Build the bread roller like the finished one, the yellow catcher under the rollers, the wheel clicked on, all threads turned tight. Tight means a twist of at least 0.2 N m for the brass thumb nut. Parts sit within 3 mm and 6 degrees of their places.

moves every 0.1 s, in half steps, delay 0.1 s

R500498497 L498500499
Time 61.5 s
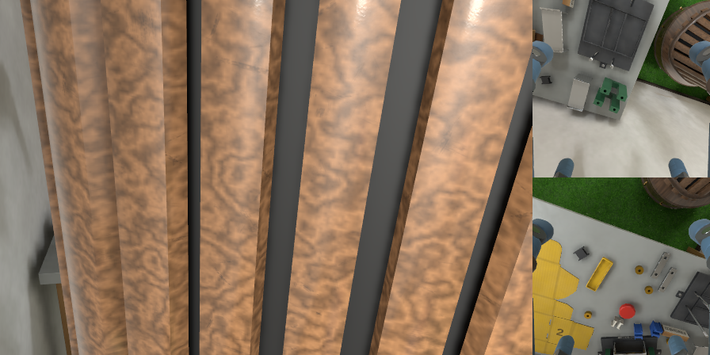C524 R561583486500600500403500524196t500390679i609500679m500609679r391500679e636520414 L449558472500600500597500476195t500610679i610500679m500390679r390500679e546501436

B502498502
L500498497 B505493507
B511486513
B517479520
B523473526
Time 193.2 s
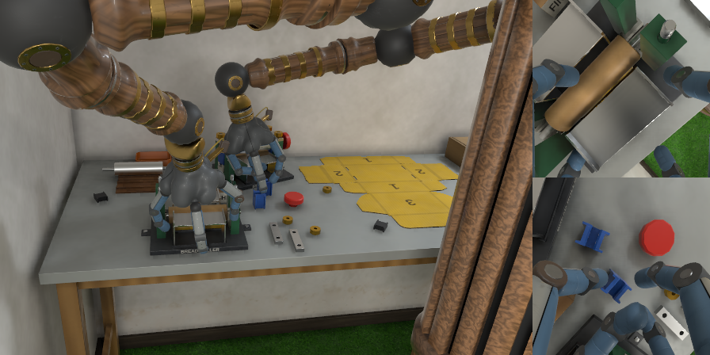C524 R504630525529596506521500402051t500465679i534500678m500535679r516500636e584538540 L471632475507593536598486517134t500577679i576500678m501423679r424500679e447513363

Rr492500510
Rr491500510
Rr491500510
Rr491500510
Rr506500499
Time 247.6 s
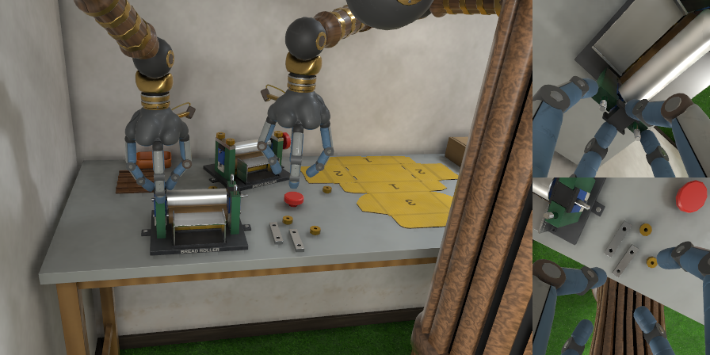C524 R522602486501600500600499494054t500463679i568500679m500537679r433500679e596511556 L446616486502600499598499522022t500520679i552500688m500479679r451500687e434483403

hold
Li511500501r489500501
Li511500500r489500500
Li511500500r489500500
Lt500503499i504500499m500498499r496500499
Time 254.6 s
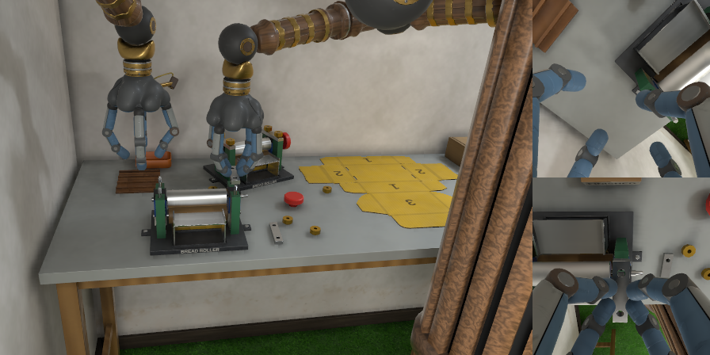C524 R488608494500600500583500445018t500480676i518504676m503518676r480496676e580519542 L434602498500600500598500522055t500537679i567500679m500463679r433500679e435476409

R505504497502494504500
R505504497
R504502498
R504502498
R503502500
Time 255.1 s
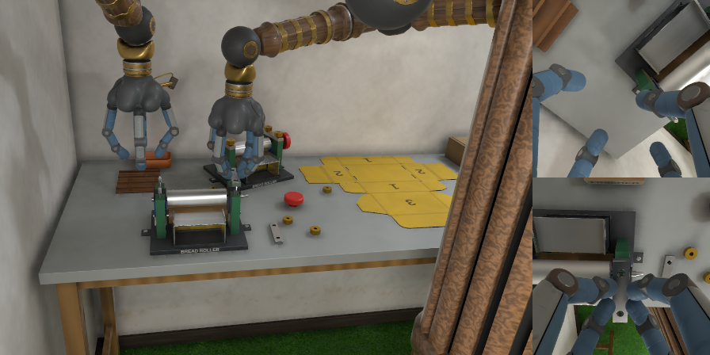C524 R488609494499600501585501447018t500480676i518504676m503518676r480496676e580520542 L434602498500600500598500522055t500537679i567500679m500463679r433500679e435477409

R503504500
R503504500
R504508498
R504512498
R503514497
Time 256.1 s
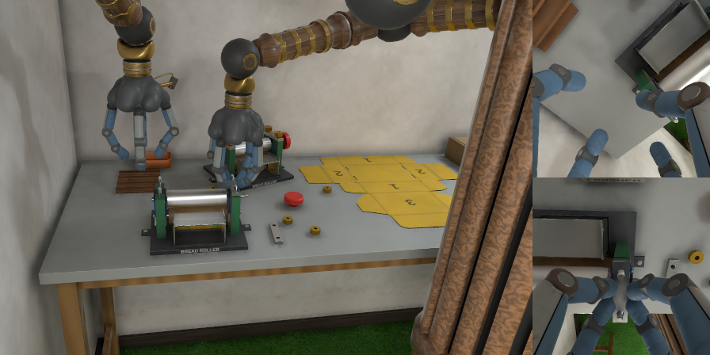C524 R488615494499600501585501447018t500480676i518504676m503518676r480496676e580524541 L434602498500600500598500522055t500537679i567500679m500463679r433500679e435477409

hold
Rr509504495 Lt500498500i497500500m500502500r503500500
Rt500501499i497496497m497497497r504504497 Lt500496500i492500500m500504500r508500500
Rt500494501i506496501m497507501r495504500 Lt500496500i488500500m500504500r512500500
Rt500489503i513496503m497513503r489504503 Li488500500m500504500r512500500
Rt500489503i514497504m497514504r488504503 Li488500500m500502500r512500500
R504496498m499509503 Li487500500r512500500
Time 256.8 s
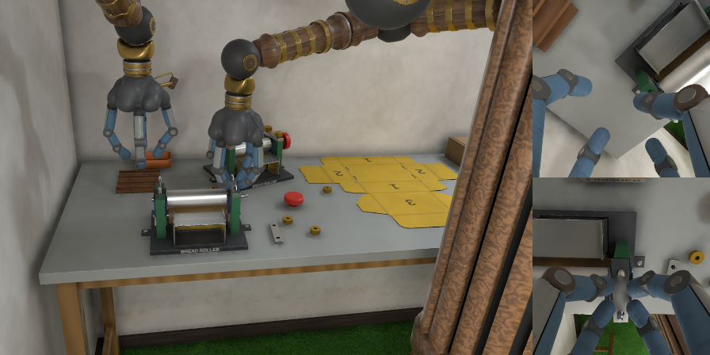C524 R488615494499600501585501447035t500472678i526500677m501526677r474499677e580523541 L434602498500600500598500522046t500533679i555500679m500467679r445500679e435477409

R506482499i504500501e497488500 Li487500500r512500500
R509464505499504502500m500501500r499500500e499478507 Li487500500r513500500
R525448520499514502500 Li487500500r513500500
R545448537498528499500 L507498498500502500500t500498499i497500499m500503499r502500499
R564476555498542499500 L518496497500512500500t500492497i492500496m500511496r507500496
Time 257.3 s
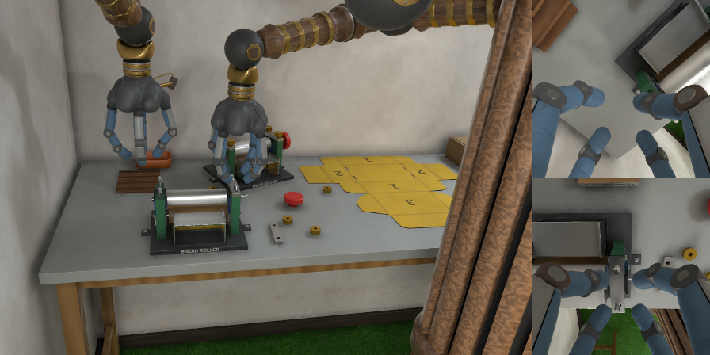C524 R492607497498600500580502440045t500468679i532500679m500532679r468500678e586518548 L434602498500600500598500522045t500533679i536500679m500468679r463500679e435477409

R577512566498550499500e572510551 L534498497502526501500t500500501i497500500m500500501r504500500e499498504
R584534572498554499500e580520548 L555498493502546501500t500498499i492500498m500505498r509500498e501498508
R582538570498554499500e581526543 L574498491500562500500t500493497i485500495m500511495r515500495e500496510
R582540567498552499500e582530536 L586498490500572500500t500503501i501500501m500496501r500500501e500500513
R581540569500552497500e583528532 L591498490500576500500i505500503e501498521
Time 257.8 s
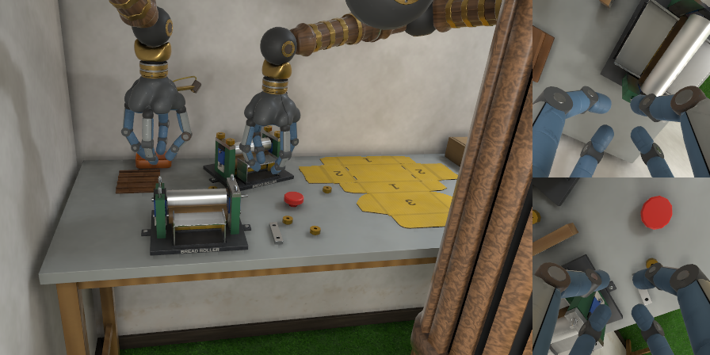C524 R513612516498600500543500410045t500468679i532500679m500532679r468500678e609523561 L447602497500600500598500482027t500525676i524500675m500478675r475500675e435474410

R581540569500554497500e584528527 L594498490498578499500e500498526
R581540569500554500500e586530524 L596498491498578499500e499498533
R582540570500552500500e587528520 L596498491500578500500e499498536
R581538572500552497500e587528514 L594498490500578500500e500498541
R581538569500552497500e585528507 L594500490498578499500e499500548
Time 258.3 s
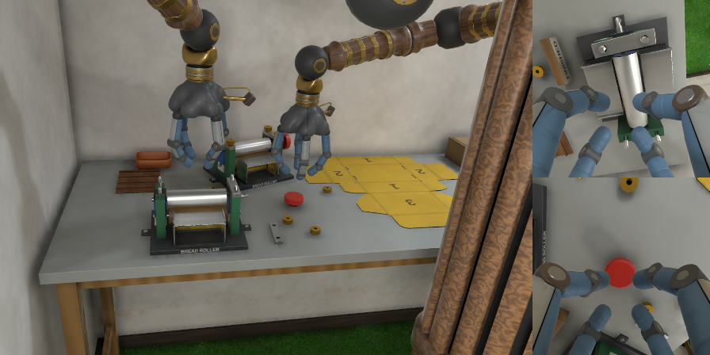C524 R534624536499600500493499400045t500468679i532500679m500532679r468500678e635531568 L473602494499600501559501419044t500532679i532500679m500468678r468500679e436472418

R579540568501552498500e583528503 L594504490498578499500e501504558
R570546560500546500500e571530499 L594512490500576500500e502512567
R557550550500536500500 L593520491500576500500e501520574
R539542532501524498500 L590534491498576499500e502536585
R523530519501514498500 L586554490498572499500e506554596
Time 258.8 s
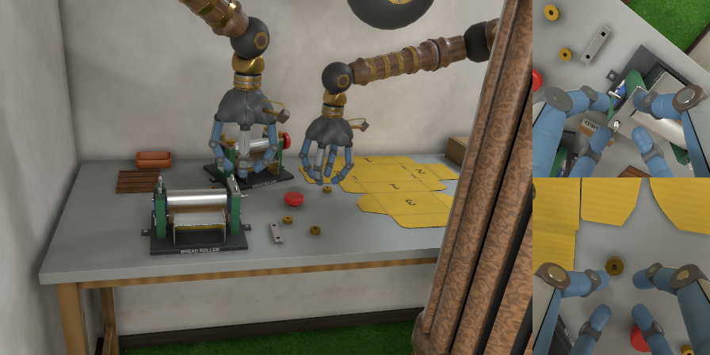C524 R553636552499600499453499412045t500468679i532500679m500532679r468500678e653539568 L498606492499600501488500401044t500532679i532500679m500468679r468500679e436476437

R511516509500508500500 L577580491500562500500e506580596
R504504501 L563598492500552500500e510596589
L544606494500534500500e512604567
Re497498500 L527602496500520500500e510598542
L514580496
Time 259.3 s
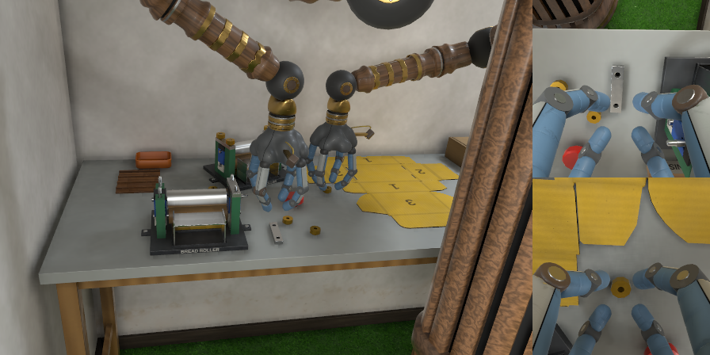C524 R554640554500600499448499414045t500468679i532500679m500532679r468500678e654540567 L515631491500600500443500418045t500532679i532500679m500468679r468500679e439502457

L505550497e503560497
L501522498e499536489
L503504500e498510496
Le500502500
hold
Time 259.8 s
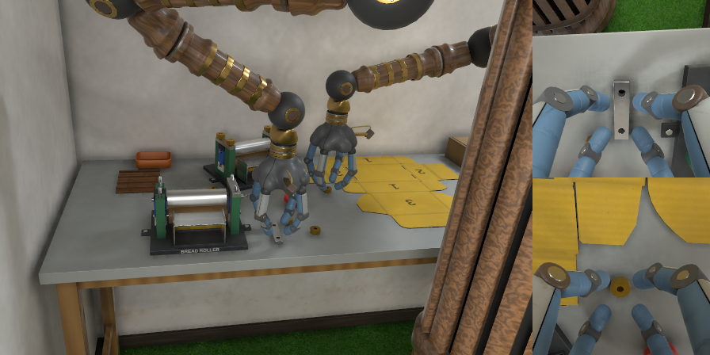C524 R554639554500600499448499414045t500468679i532500679m500532679r468500678e654539567 L516641490500600500441500419045t500532679i532500679m500468679r468500679e438510455

hold
hold
hold
L501498498500502500500
R501498498
hold
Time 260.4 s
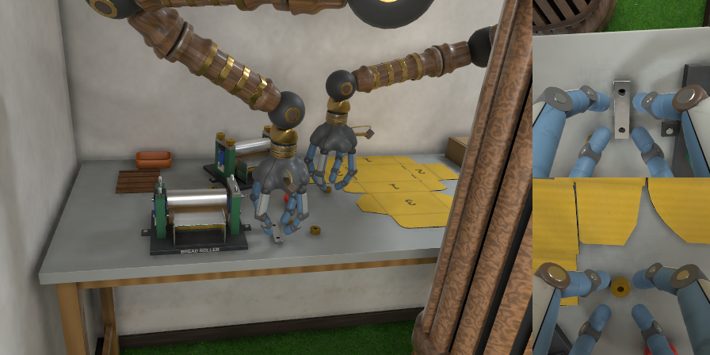C524 R554639554500600499448499414045t500468679i532500679m500532679r468500678e654539567 L515641491500600500441500419045t500532679i532500679m500468679r468500679e438510455

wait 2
L501504498
L500510500502498501500
L500512500
L501510498
L503510497
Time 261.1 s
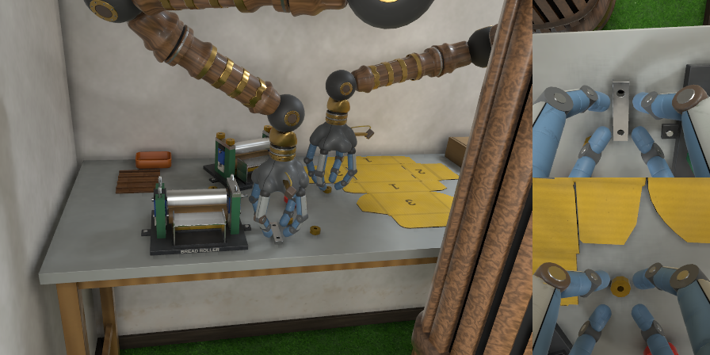C524 R554639554500600499448499414045t500468679i532500679m500532679r468500678e654539567 L515643491500600501441500419045t500532679i532500679m500468679r468500679e438512455

L504508498
L503504500
hold
L501500498
hold
Lt500497500i497500500m500502500r502500500
Lt500495500i495500500m500504500r505500500
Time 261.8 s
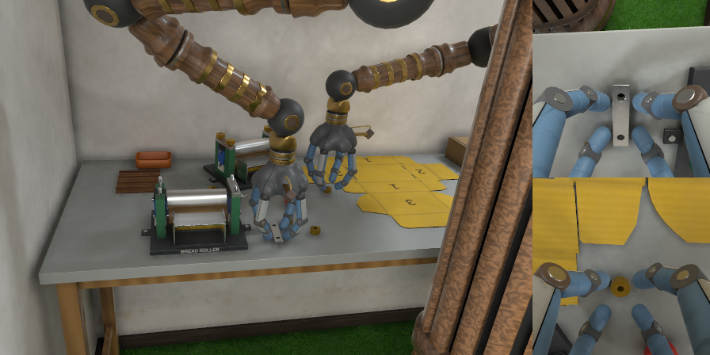C524 R554639554500600499448499414045t500468679i532500679m500532679r468500678e654539567 L515644491500600500441500419044t500532679i531500679m500469679r468500679e439514455

Lt500495500
Lt500495500i495500500m500504500r505500500
L503500500500500500500t500495500i495500500m500504500r505500500
Lt500495500i495500500m500505500r505500500
Lt500501500i500500499m500502500r501500500
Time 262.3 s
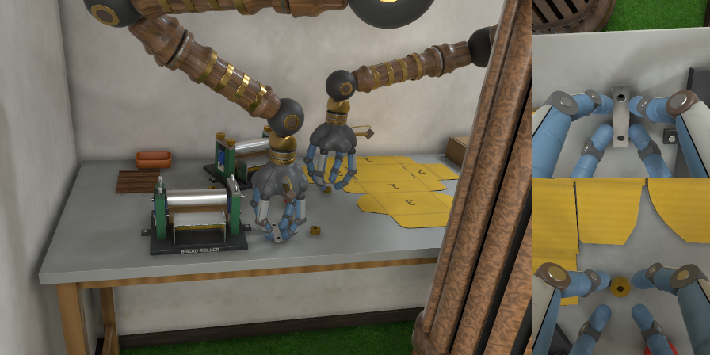C524 R554639554500600499448499414045t500468679i532500679m500532679r468500678e654539567 L515644491500600500441500419032t500525680i526500680m500474679r475500679e439513455

Lt500496497i493500496m500506497r506499497
Lt500491495i487501493m499511494r512499494
L501498498t500488494i483501492m499515492r516499492
L501492498i485502493
L501488498i487504493m497512494r512497493
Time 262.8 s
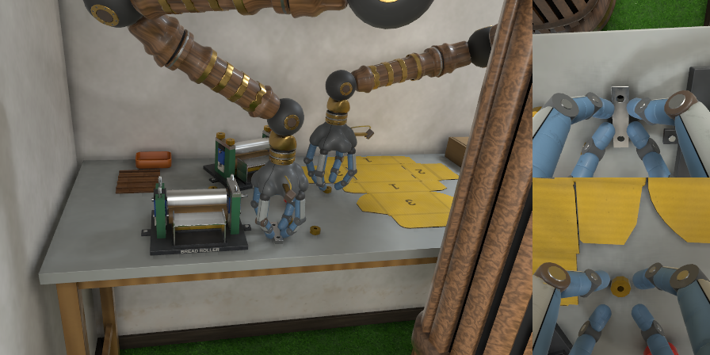C524 R554639554500600499448499414045t500468679i532500679m500532679r468500678e654539567 L515644491500600500441500419020t500519676i520497676m503480676r481503676e439513455

L501488498t500496498i491503495m497508496r508497495
L504482498t500495498i490503495m497508496r509496495
L504472498m497509495
L497442497t500495497e494442498
L487412500
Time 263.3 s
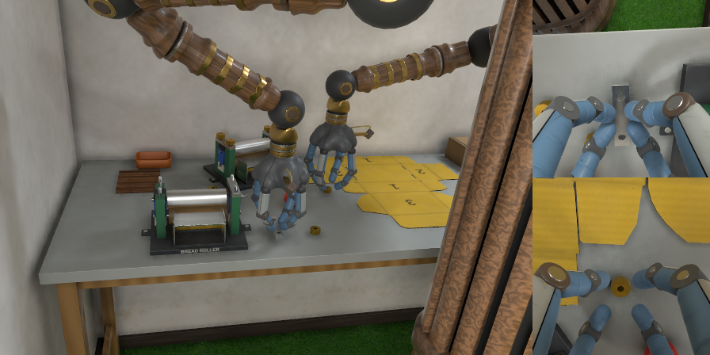C524 R554640554500600499448499414045t500468679i532500679m500532679r468500678e654540567 L515636491500600501441500419018t500519676i518495676m503481675r481504676e438506454

L471394497
L455392494
L437396492500498500500e504364436
L424406492
L407426493498498499500
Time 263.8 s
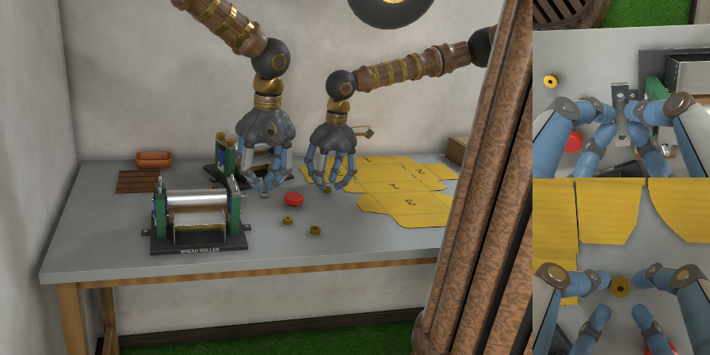C524 R554639554500600499448499414045t500468679i532500679m500532679r468500678e654539567 L500608489499600501442500418018t500519676i518495676m503482675r481505676e438472438

L394448493498498499500
L387472492500498500500e495490392
L385490491e476560372
L381498490500496500500e480572383
L380502489
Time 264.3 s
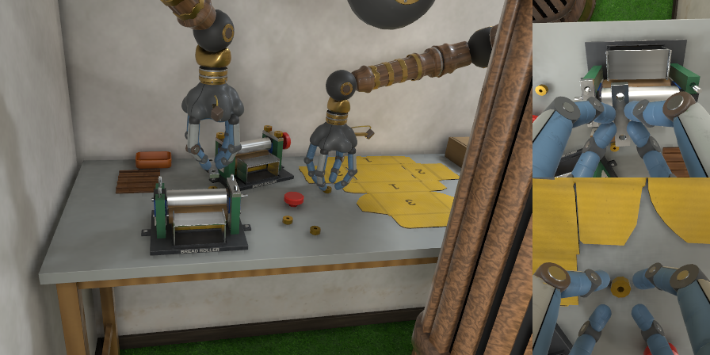C524 R554639554500600499448499414045t500468679i532500679m500532679r468500678e654540567 L469601487501600500444500417018t500519676i518495676m503482675r481505676e437471408

L394512490500498503500
L411520494500498503500
L439526496e495522493
L464526496e495518503
L486516499
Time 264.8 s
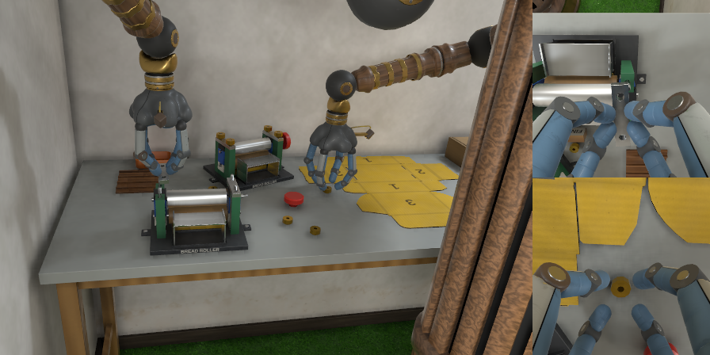C524 R554640554500600499448499414045t500468679i532500679m500532679r468500678e654540567 L447607486501600500445500416017t500519676i518495676m503482675r481505676e436476401

hold
hold
R503498500
hold
L503500497500504503500
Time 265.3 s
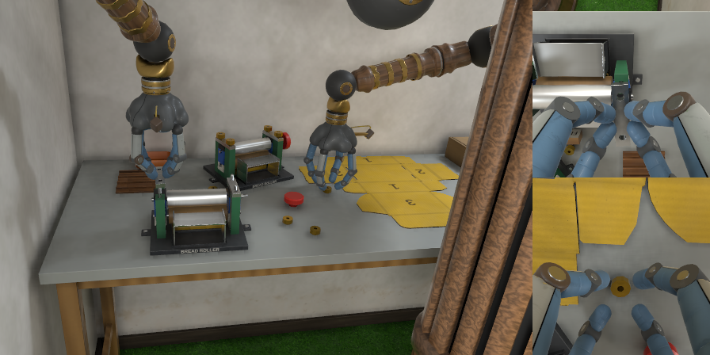C524 R554639554500600499448499414045t500468679i532500679m500532679r468500678e654540567 L447608486500600500445500416017t500519676i518495676m503482675r481505676e436477401

L504502498498510506500
L504502498
L503502500
L504504498
L504502498
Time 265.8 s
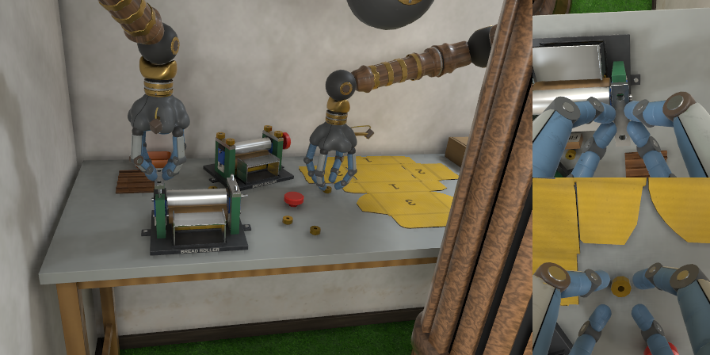C524 R554639554500600499448499414045t500468679i532500679m500532679r468500678e654540567 L447609485498600499441498419017t500519676i518495676m503482675r481505676e436477402

L503502500
L503502500
L503508500
L503512500
L501514498
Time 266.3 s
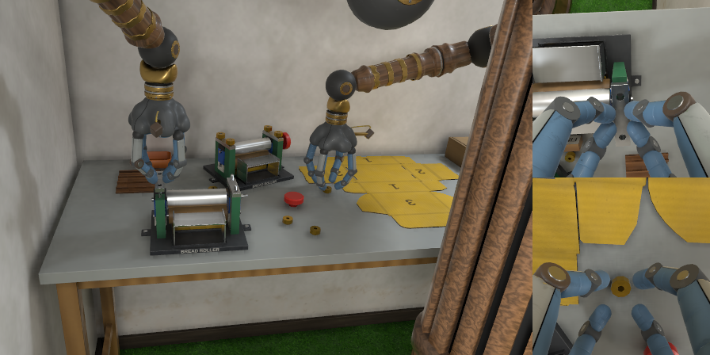C524 R554639554500600499448499414045t500468679i532500679m500532679r468500678e654540567 L447612486498600499441498419017t500519676i518495676m503482675r481505676e435479403

L501512498
L504512498
L504512498
L501508498
hold
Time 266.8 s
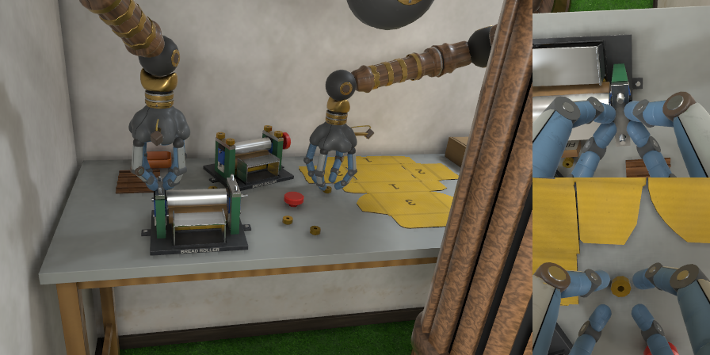C524 R554639554500600499448499414045t500468679i532500679m500532679r468500678e654540567 L447615486498600499441498419017t500519676i518495676m503482675r481505676e434482403

L504498498
hold
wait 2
Lt500496498i493504496m497506497r508496495
Lt500502500i500504499m497499499r500496498
Lt500510502i510504502m497490503r491496502
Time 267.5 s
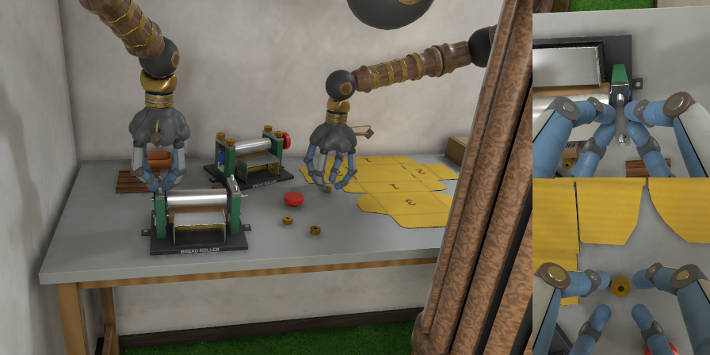C524 R554639554500600499448499414045t500468679i532500679m500532679r468500678e654540567 L447615485498600499441498419018t500519676i518495676m503482675r481505676e434482403

Lt500513503i514504503m497487504r487496503
Li513503504m498488504r488497504
L503494500i507502502m499494502r493499502
L504480498e502486507
L511462499500496500500e505472504
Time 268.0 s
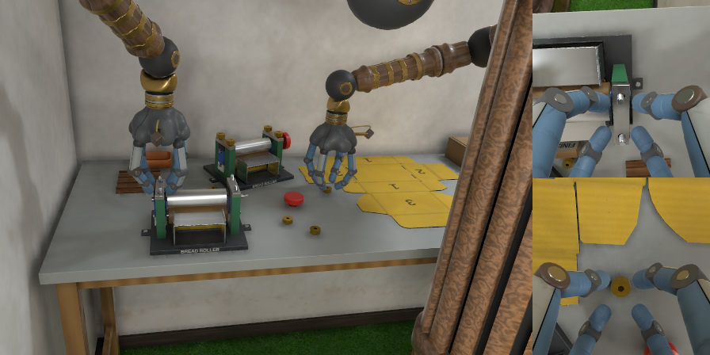C524 R554639554500600499448499414045t500468679i532500679m500532679r468500678e654540567 L447615486498600499441498419044t500532679i532500679m500468679r468500679e435481403

L530444501500484500500r501500500e507464501
L556436505500468500500r501500500e507468501
L583454506500454500500e497520495
L600478507501442498500e486586486
L605494508503438500500e482620488
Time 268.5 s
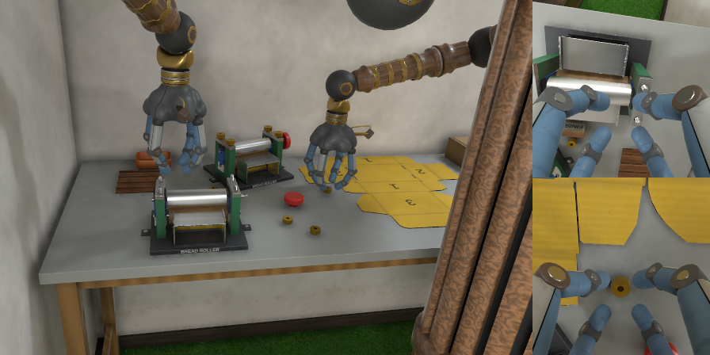C524 R554639554499600499448499414045t500468679i532500679m500532679r468500678e654540567 L461602487498600499466498406044t500532679i532500679m500468679r468500679e435482401

L603498510503438500500e486604514
L606500510501440498500e488570542
L606502510501440498500e492552560
L606510510500440500500
L605518508501442498500
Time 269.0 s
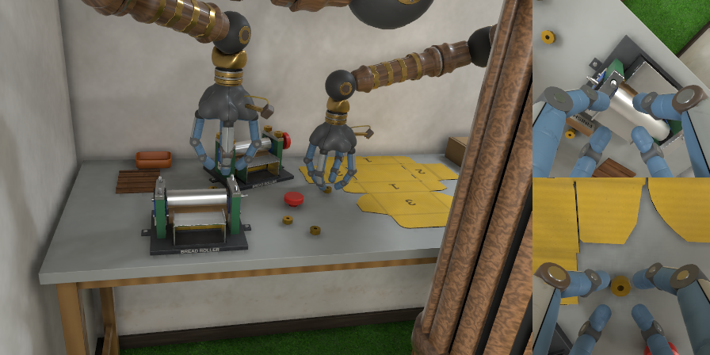C524 R554639554500600499448499414045t500468679i532500679m500532679r468500678e654539567 L489602490498600500524500403044t500532679i532500679m500468679r469500679e432502411

L600536507501442498500
L596552506501442498500
L596562506501444498500
L596566506501446498500e531612569
L594566505500446500500e540614564
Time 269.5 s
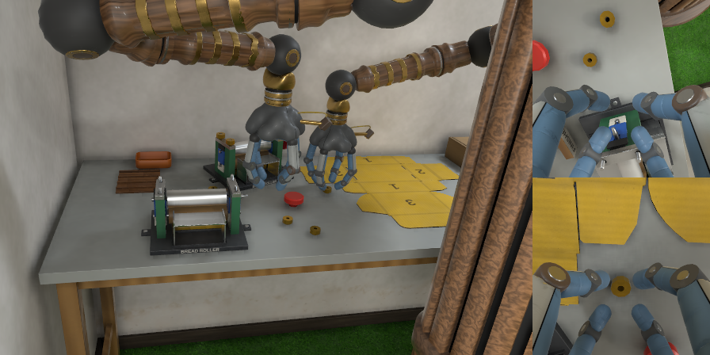C524 R554639554500600499448499414045t500468679i532500679m500532679r468500678e654539567 L515615492500600499571500429044t500532679i532500679m500468679r469500679e437531430

L593566507500446500500e550620552
L583568506503452500500e554612535
L570570503503462500500e552596522
L550560502501472498500e541568510
L530542501501482498500
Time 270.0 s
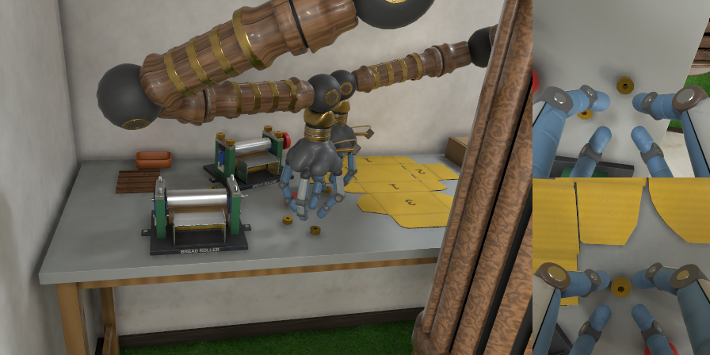C524 R554639554500600499448499414045t500468679i532500679m500532679r468500678e654539567 L537635494500600499594500466044t500532679i532500679m500468679r469500679e450559440

L516522500
L507506498500498500500
hold
hold
hold
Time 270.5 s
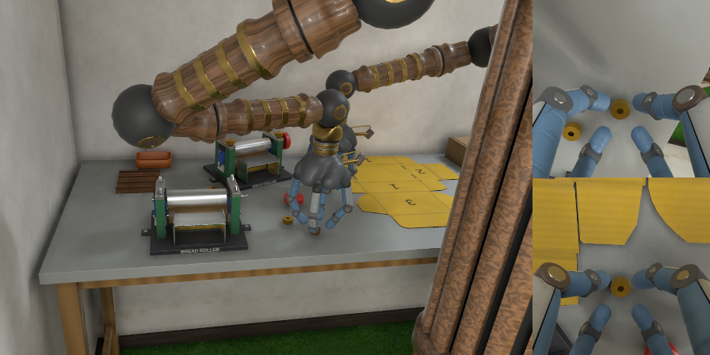C524 R554639554500600499448499414045t500468679i532500679m500532679r468500678e654539567 L540639494500600499596500472044t500532679i532500679m500468679r469500679e452562440

hold
L501500498
L500500500
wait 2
L503506500502500501500t500499500i498500500m500502500r502500500
L504512498t500498499i496500498m500504498r504500498
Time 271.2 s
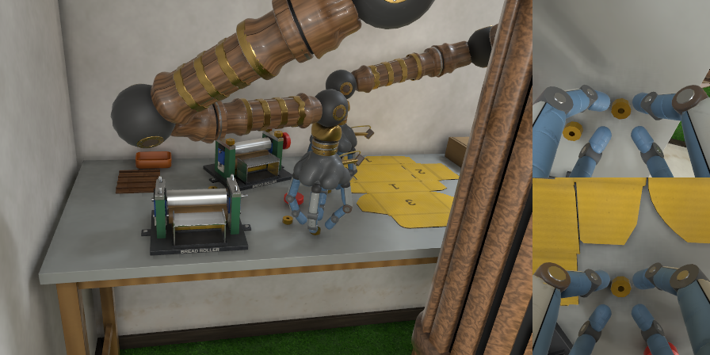C524 R554639554500600499448499414045t500468679i532500679m500532679r468500678e654539567 L539640494500600500596500472044t500532679i532500679m500469679r469500679e452562439

L504516498t500494498i491500496m500509496r509500496
L503516500t500499500i498500499m500502499r502500499
L503516500t500497499i495500498m500506498r506500498
L501514498t500502501i504500502m500496502r496500502
L501508498
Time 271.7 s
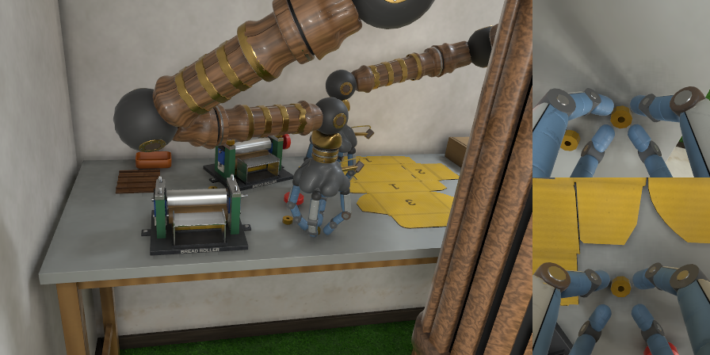C524 R554639554500600499448499414045t500468679i532500679m500532679r468500678e654539567 L540644494500600500596500472033t500528678i526500677m500475677r475500677e453564439

Lr495500502
hold
hold
Lt500496500i496500500m500504500r504500500
hold
Lt500496500i496500500m500504500r504500500
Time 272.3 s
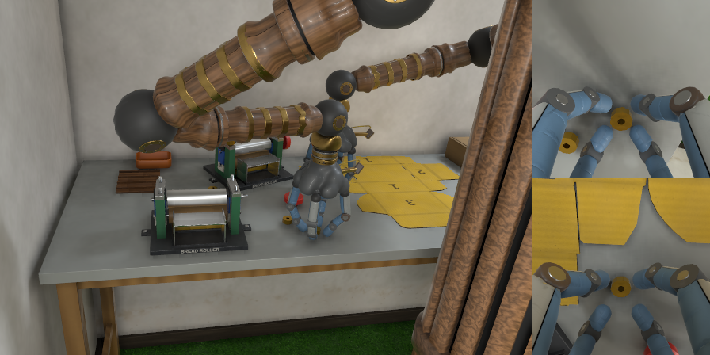C524 R554639554500600499448499414045t500468679i532500679m500532679r468500678e654539567 L540644494500600500596500472034t500526678i527500679m500473679r473500679e453564439

Lt500496500i496500500m500504500r504500500
Lt500496500i496500500m500504500r504500500
Lt500496500i496500500m500504500r504500500
Lt500496500i496500500m500505500r505500500
L501496498t500496500i496500500m500505500r505500500
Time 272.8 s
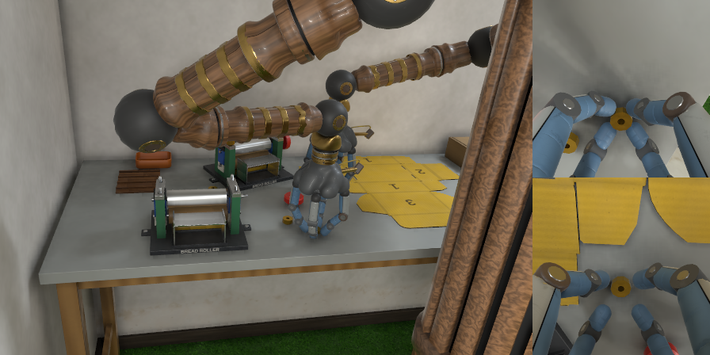C524 R554639554500600499448499414045t500468679i532500679m500532679r468500678e654539567 L540644494500600500596500472023t500521679i522500679m500478679r479500679e453564439

L498482499501498498500t500501500i495500500m501500500r501500500
L491462498500496500500t500497498i495500497m500506497r506500497
L474438497500490500500t500490494i486500492m500515491r515500491e480474486
L453422497502480501500t500484491i478499486m500523486r523500486e470462470
L427420497500472500500t500483491i477499486m500524486r524500485
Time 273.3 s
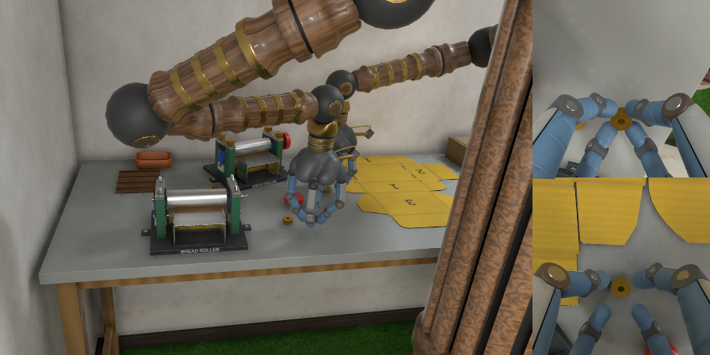C524 R554639554500600499448499414045t500468679i532500679m500532679r468500678e654540567 L534632494500600501598500480019t500520678i520500678m500481678r481500678e448558434

L410424499500466500500t500484491
L402426497499462502500i478500486
L399426497499462502500e475454427
L400428498500462500500e479452431
L400432498500460500500e485458433
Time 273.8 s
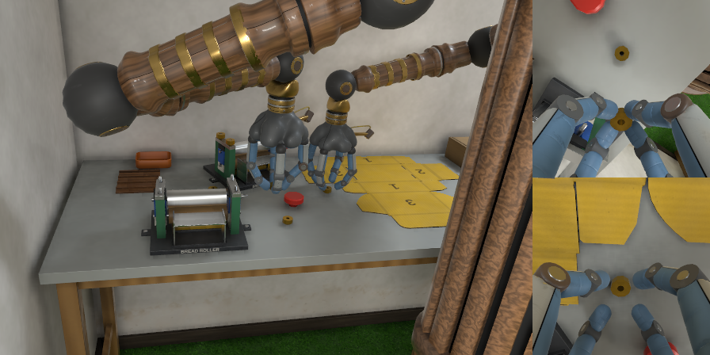C524 R554639554500600499448499414045t500468679i532500679m500532679r468500678e654540567 L507612494501600501599499514019t500519678i519500678m500481678r481500678e441546412

L393444497499458502500e492468437
L388458498499458502500e498474439
L383478497499456502500e503482443
L383494497499454502500e505492447
L382504499500454503500e507498460
